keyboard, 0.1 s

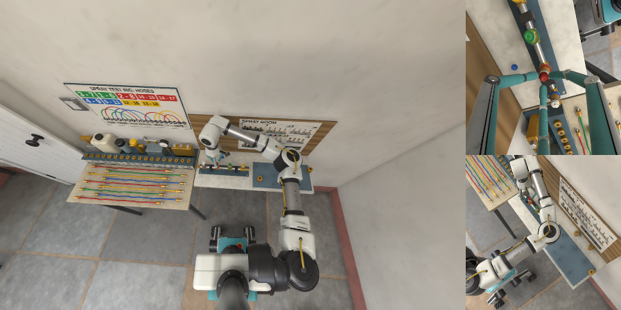R -100 864 418, 1 100 5, -81 3 -59, 22, tips 0 -17 200, 15 9 199, -15 8 199. Base. Camera 981, 0 88 47, 100 0 0

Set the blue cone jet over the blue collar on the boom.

> d3 r1 w11 e1 z4
